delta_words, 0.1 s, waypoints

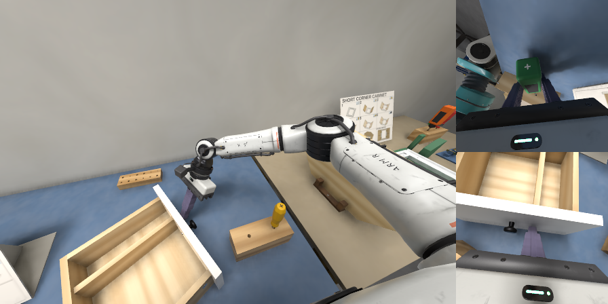R -152 503 267, -37 86 -34, -69 -1 73, 0. L -487 527 -56, 77 58 25, -58 50 64, 42. Base. Camera 566, 0 64 77, 100 0 0

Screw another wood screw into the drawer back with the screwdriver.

R left 4 near 5 tipnear 1 tipleft 1 open 1 L right 3 up 2 away 2 tipaway 0 close 10
